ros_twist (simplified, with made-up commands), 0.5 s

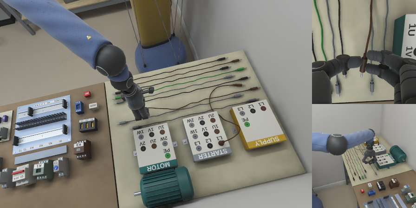R 861 -315 62, 5 12 -99, 98 -19 3, 6, tips 0 -15 158, 15 14 160, -15 14 160. Camera 1202 -291 846, -40 4 -92, 31 95 -9

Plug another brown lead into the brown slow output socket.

twist: {linear: {x: 0.109, y: 0.146, z: 0.110}, angular: {x: 0.73, y: -0.34, z: -0.42}}
gripper: {position: 0.000}
thumb: {thumb_x: 0.000, thumb_y: 0.000, thumb_z: 0.000}
index: {index_x: 0.000, index_y: 0.000, index_z: 0.000}
middle: {middle_x: 0.000, middle_y: 0.000, middle_z: 0.000}
